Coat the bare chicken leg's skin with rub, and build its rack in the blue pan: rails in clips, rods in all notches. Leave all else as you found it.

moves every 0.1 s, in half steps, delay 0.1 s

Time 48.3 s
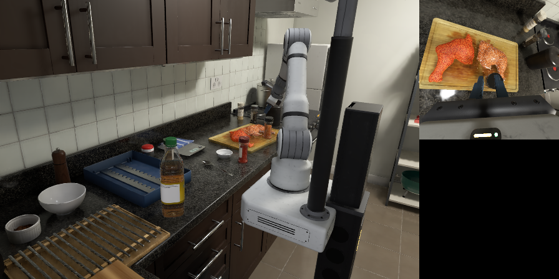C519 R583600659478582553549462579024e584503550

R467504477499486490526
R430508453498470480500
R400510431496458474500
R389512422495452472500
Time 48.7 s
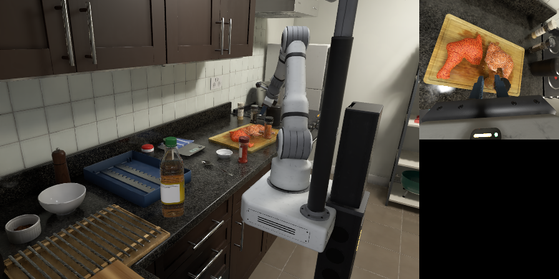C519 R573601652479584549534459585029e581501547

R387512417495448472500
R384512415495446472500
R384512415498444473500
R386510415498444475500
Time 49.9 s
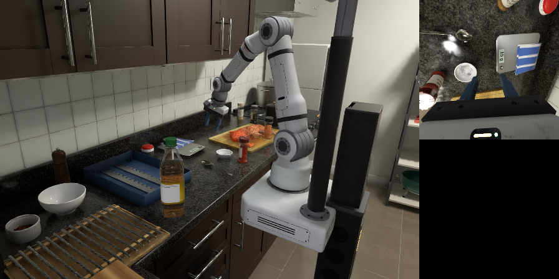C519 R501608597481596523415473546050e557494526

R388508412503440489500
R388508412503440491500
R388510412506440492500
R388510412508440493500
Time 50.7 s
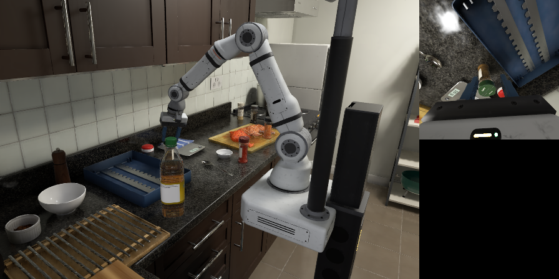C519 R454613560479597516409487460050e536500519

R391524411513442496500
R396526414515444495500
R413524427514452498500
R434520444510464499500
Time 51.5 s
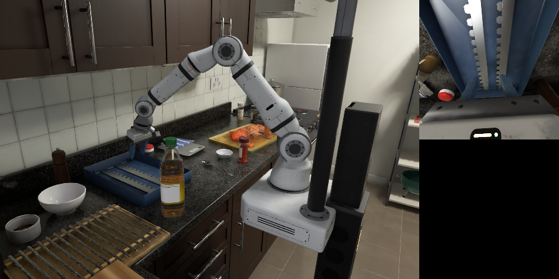C519 R425620536475595518443501418050e515511510

R500500500
hold
hold
hold
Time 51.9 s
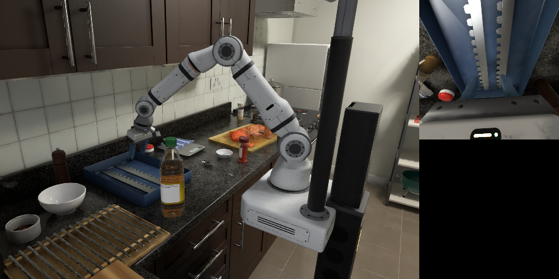C519 R425620536475595518443500418050e515511511

hold
hold
hold
hold
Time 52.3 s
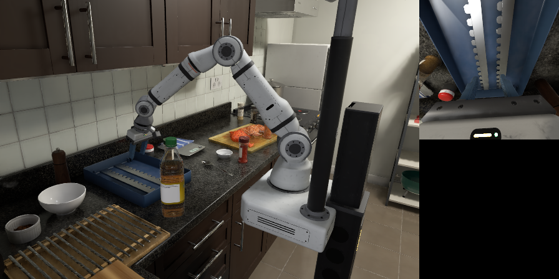C519 R425620536475595518443500418050e515511511

hold
hold
hold
hold
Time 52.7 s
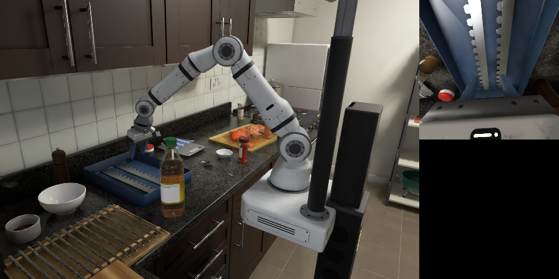C519 R425620536475595518443500418050e515511511

hold
hold
hold
hold
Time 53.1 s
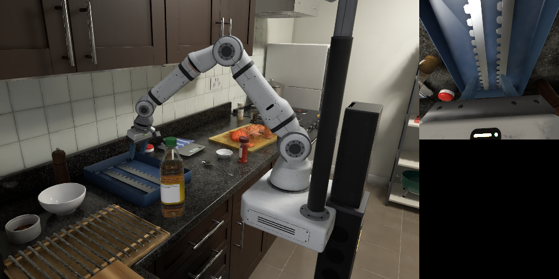C519 R425620536475595518443500418050e515511511

hold
hold
hold
hold
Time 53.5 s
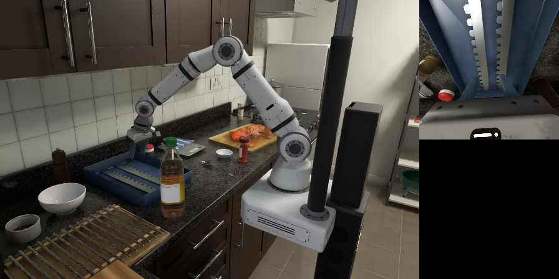C519 R425620536475595518443500418050e515511511

hold
hold
hold
hold
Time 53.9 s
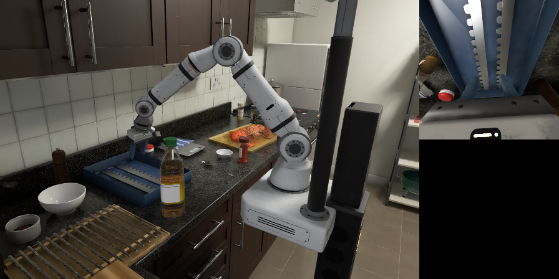C519 R425620536475595518443500418050e515511511

hold
hold
hold
hold
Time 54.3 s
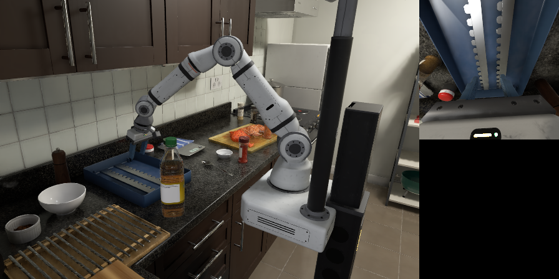C519 R425620536475595518443500418050e515511511

hold
hold
hold
hold
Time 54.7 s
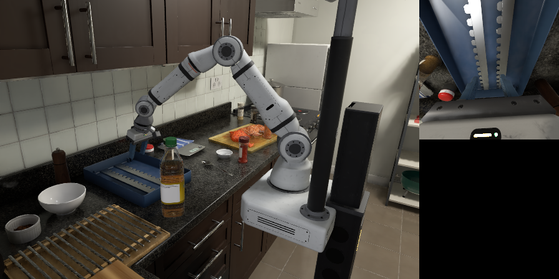C519 R425620536475595518443500418050e515511511

hold
hold
hold
hold
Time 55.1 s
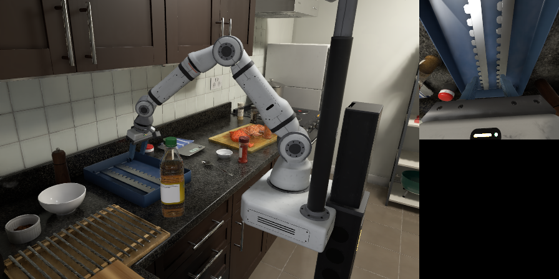C519 R425620536475595518443500418050e515511511

hold
hold
hold
hold
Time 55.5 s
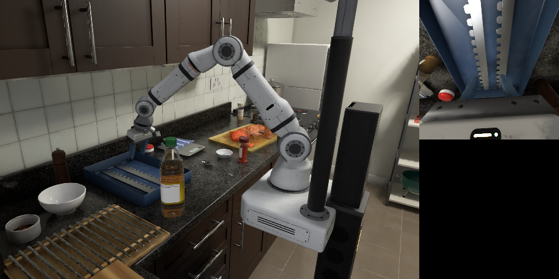C519 R425620536475595518443500418050e515511511

hold
hold
hold
hold
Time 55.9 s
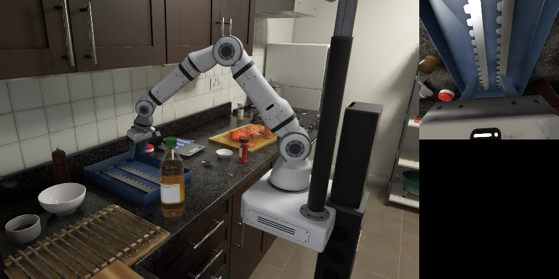C519 R425620536475595518443500418050e515511511

hold
hold
hold
hold
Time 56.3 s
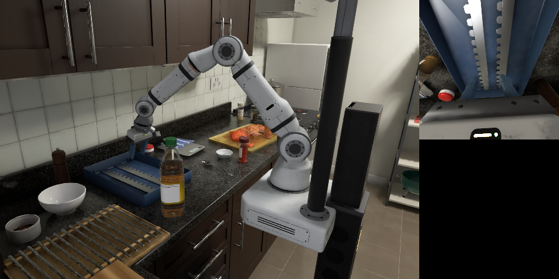C519 R425620536475595518443500418050e515511511

hold
hold
hold
hold
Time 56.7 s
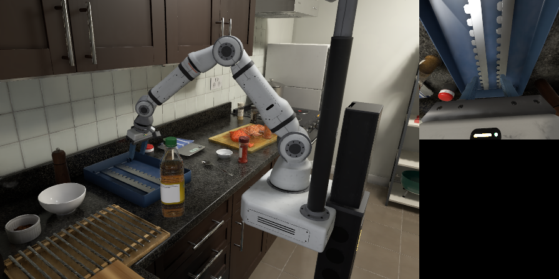C519 R425620536475595518443500418050e515511511

hold
hold
hold
hold
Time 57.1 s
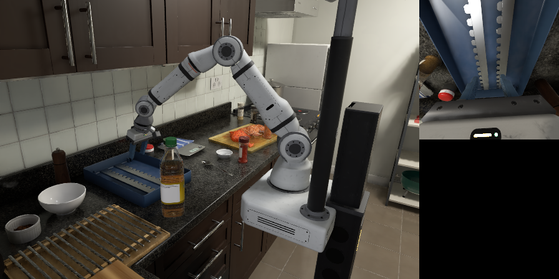C519 R425620536475595518443500418050e515511511

hold
hold
hold
hold
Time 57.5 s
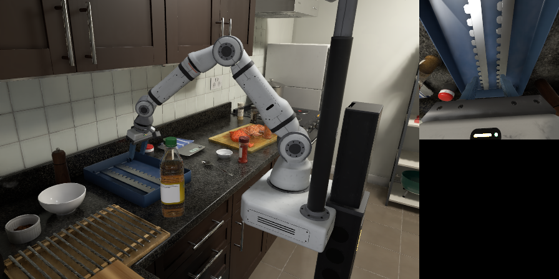C519 R425620536475595518443500418050e515511511

hold
hold
hold
hold
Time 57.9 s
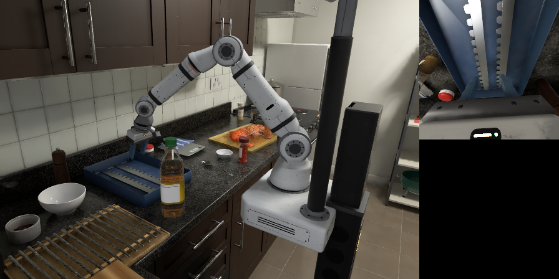C519 R425620536475595518443500418050e515511511

hold
hold
hold
hold
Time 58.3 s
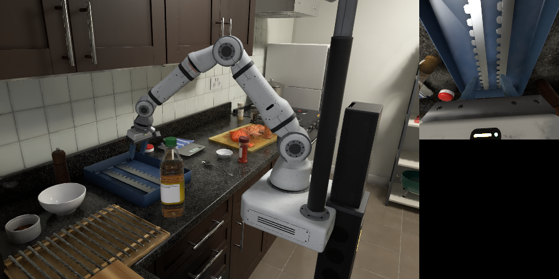C519 R425620536475595518443500418050e515511511

hold
hold
hold
hold
